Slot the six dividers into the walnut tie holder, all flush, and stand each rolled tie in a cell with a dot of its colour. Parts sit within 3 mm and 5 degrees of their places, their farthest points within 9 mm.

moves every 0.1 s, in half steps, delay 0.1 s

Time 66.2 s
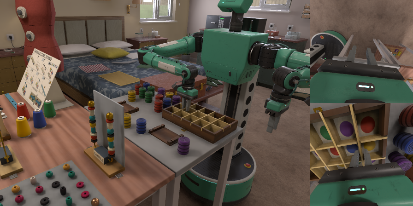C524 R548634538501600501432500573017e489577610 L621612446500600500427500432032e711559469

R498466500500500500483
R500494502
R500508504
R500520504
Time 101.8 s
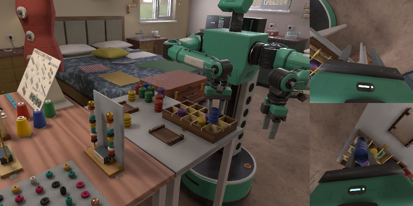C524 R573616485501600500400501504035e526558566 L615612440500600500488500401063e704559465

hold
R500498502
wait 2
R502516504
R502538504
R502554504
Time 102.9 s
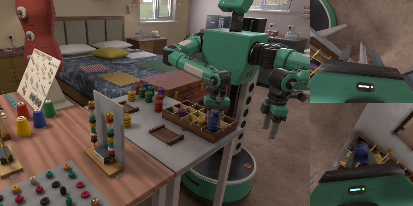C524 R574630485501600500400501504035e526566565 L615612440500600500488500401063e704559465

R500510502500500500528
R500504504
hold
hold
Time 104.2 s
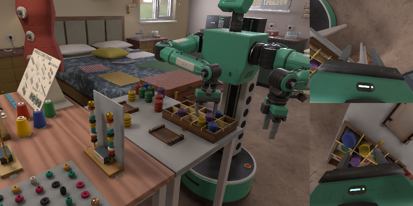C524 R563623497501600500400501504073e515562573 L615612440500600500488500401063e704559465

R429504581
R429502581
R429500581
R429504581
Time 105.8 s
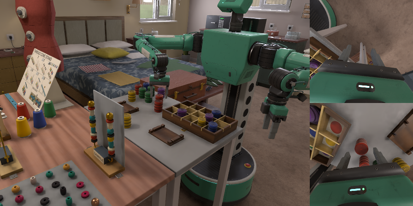C524 R510626554501600500400501504073e479561641 L615612440500600500488500401063e704560465

hold
R502502504
R502518502
R502538502
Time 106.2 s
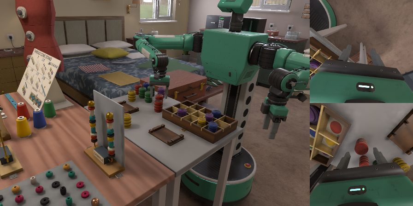C524 R511627554501600500400501504073e479561641 L615612440500600500488500401063e704560465

R502550502
R500552502500500500482e502522494
R500534502
R500516504
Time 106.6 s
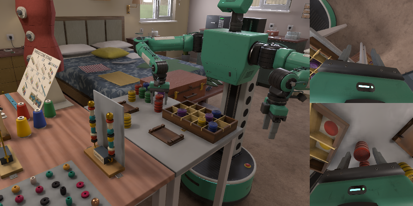C524 R511637553501600501400501504058e479566640 L615612440500600500488500401063e704559465

R500504502
R500500502
R500498502500500500483
hold
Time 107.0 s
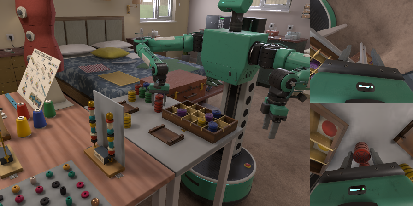C524 R511638553501600500400501504044e479567639 L615612440500600500488500401063e704559465

R500498502500500500497
R500498502500500500490
R500494502
R502474502500500500507
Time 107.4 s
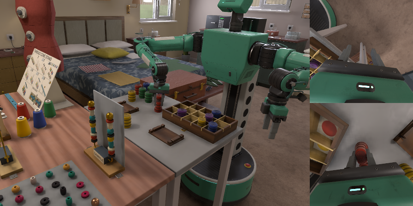C524 R511638553501600501400501504029e479567639 L615612440500600500488500401063e704559465

R504448500
R510420498
R522406491e499454486
R543414478e504456464
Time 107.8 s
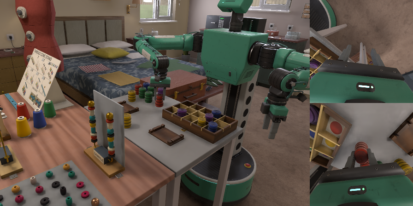C524 R512626553501600501400501504037e479563639 L615612440500600500488500401063e704559465

R565438467500500500497e509466442
R584468456500500500496
R594486450
R596500450500500500503
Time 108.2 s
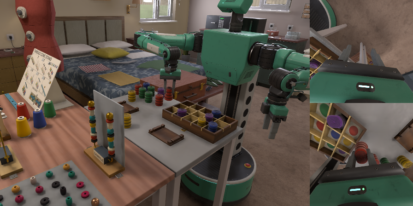C524 R527615545501600500400501504033e481555628 L615612440500600500488500401063e704560465

R596498450
R596498450e534498410
R596498452e540496412
R596498450e548498410 Le496496498
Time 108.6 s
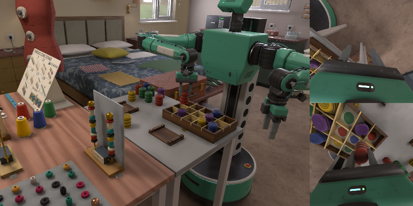C524 R547615534501600501400501504036e488555608 L615612440500600500488500401063e704560465

R596498450e552504412
R596496448e558502413
R596500452e564502417
R596498450
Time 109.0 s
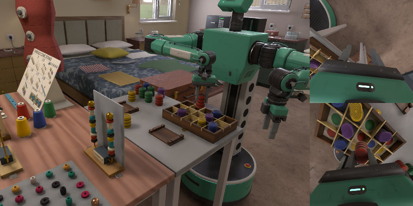C524 R565615524501600501400501504036e499555589 L615612440500600500488500401063e704558465

R596496450
R594500450
R588504454
R571506465
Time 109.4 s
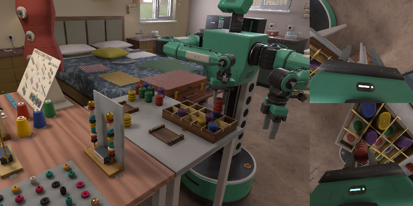C524 R586615513501600501400501504036e515555573 L615612440500600500488500401063e704560465

R551506476
R527502487e525500483
Re510496494
hold
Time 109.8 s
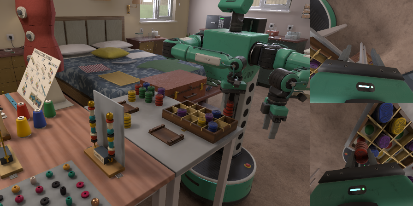C524 R597616507501600501400501504036e525556566 L615612440500600500488500401063e704559465

hold
hold
hold
R500518504
R500538504
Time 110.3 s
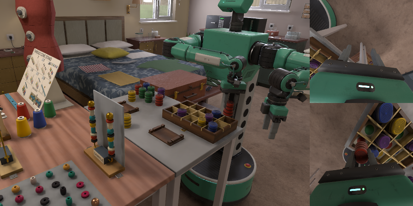C524 R597616507501600501400501504036e525556566 L615612440500600500488500401063e704559465

R500554504
R500558502
R500554502
R500540502498500500500
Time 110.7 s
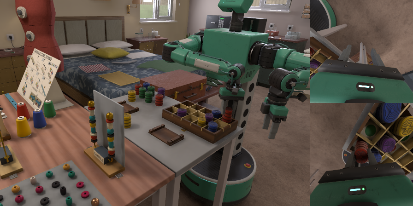C524 R597627507501600501400501504036e526562566 L615612440500600500488500401063e704559465

R502524504
R500512502500500500527
R500504502
hold
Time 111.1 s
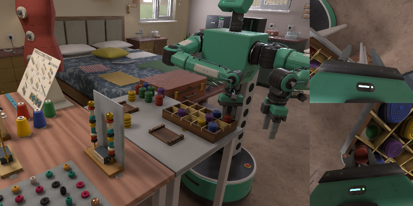C524 R597633507501600500400501504038e526566566 L615612440500600500488500401063e704559465

hold
hold
hold
R500470504e498478500
R494446508498500500510
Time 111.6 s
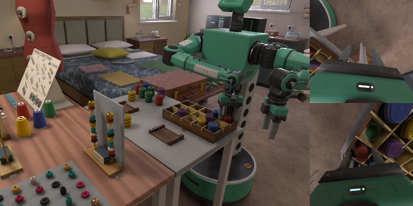C524 R597633507501600501400501504063e526566566 L615612440500600500488500401063e704559465

R469444527
R442460551
R421480565
R417496572
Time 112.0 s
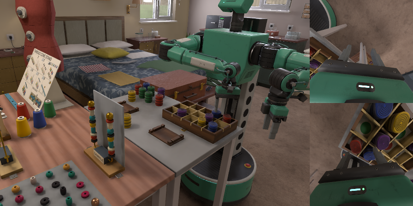C524 R591624512501600500400501504073e518559570 L615612440500600500488500401063e704559465

R415502574e425498575
R413502574502500500500e429494579
R415502574e430494587
R413502576
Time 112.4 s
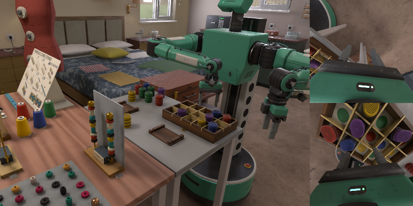C524 R575623525501600499400501504073e502558586 L615612440500600500488500401063e704559465

R415502574
R417502572
R415502572
R413502574e459498608
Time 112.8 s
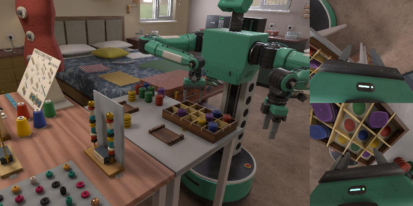C524 R557624540501600500400501504073e489558607 L615612440500600500488500401063e704559465

R415502574e465494610
R415500572e471494613
R415500572e479498613
R415504574e487498611
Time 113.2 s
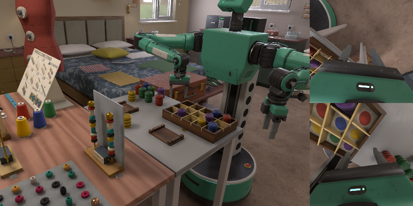C524 R538625554501600500400501504073e481557630 L615612440500600500488500401063e704559465

R417500570
R423502567
R438504557
R454500542
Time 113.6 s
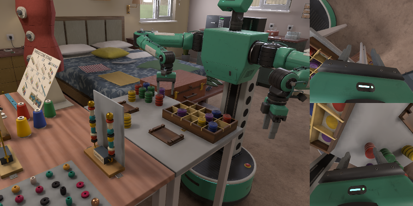C524 R519626571501600500400501504073e479557654 L615612440500600500488500401063e704558465

R475498523
hold
hold
R500500500
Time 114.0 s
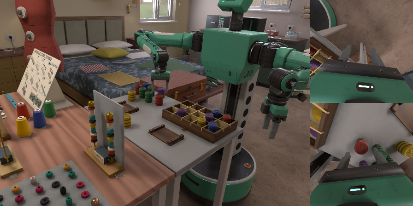C524 R512626576501600500400501504073e479558662 L615612440500600500488500401063e704558465

R500502502
R500520502
R502538502
R502550502
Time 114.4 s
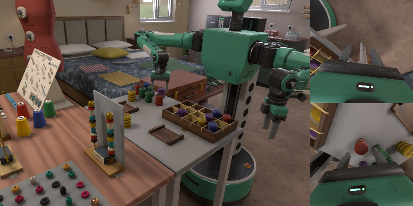C524 R512628576501600500400501504073e479559662 L615612440500600500488500401063e704558465

R500550502500500498482
R500534502
R500516502
hold
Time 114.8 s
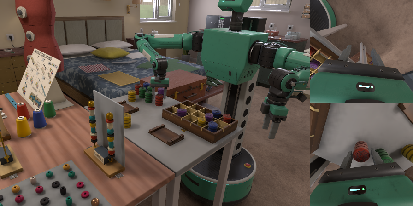C524 R512637576502600501400502504055e479564661 L615612440500600500488500401063e704558465

hold
R500498502500500500483
hold
R502496502498500500497
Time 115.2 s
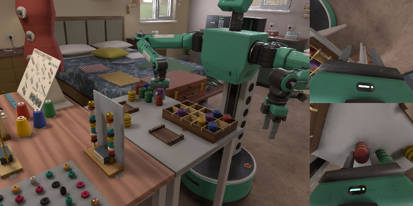C524 R512638576502600501400502504038e479564661 L615612440500600500488500401063e704558465

R504476500e500482494
R508450494
R519428479
R533418467
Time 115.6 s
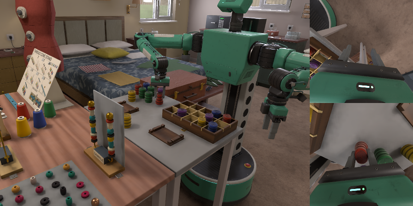C524 R513633575502600500400502504036e479561660 L615612440500600500488500401063e704559465

R544420454
R552432446
R559458435e506472402
R567482427
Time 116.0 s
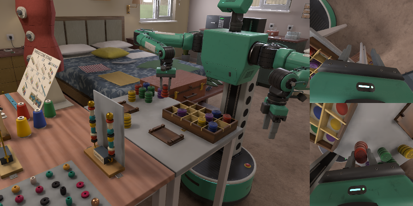C524 R521617566502600500400502504036e479554648 L615612440500600500488500401063e704559465

R571494423500500500500
R573498423
R573500423
R573498423
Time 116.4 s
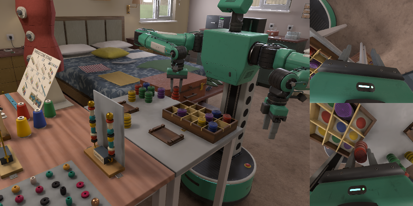C524 R536615549501600501400501504035e482552625 L615612440500600500488500401063e704559465

R573498423e540496398
R571498425
R569500427
R565504431
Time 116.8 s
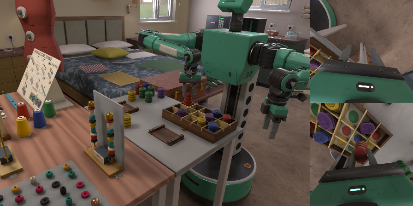C524 R551615533501600501400501504035e491551603 L615612440500600500488500401063e704559465

R552506446
R538506462
R519504481
R506500496
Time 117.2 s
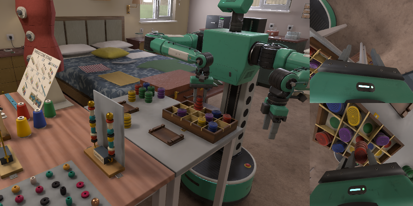C524 R562616521502600501400502504035e500553589 L615612440500600500488500401063e704559465

R500498502
hold
R500500502
R500516502500500502500
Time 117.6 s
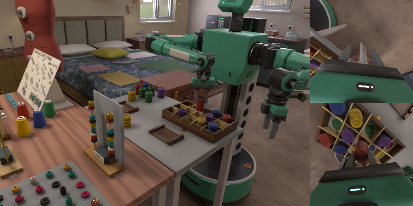C524 R564617520502600500400502504035e501553588 L615612440500600500488500401063e704559465

R500536504
R500552504e502524496
R500560502e502528496
R500554502
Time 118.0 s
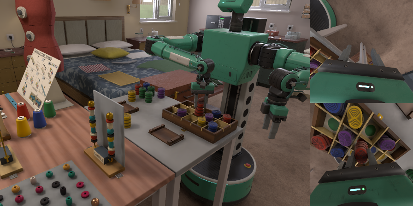C524 R564624520501600501400501504035e501557587 L615612440500600500488500401063e704559465

R502542504
R502524502
R500512502500500500528
hold
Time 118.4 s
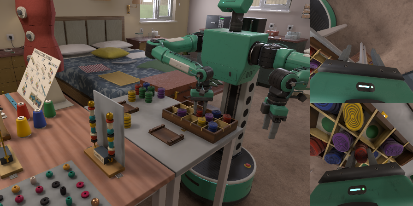C524 R564633520501600501400501504035e501562587 L615612440500600500488500401063e704559465

hold
hold
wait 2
R500472504
R494446508498500500510
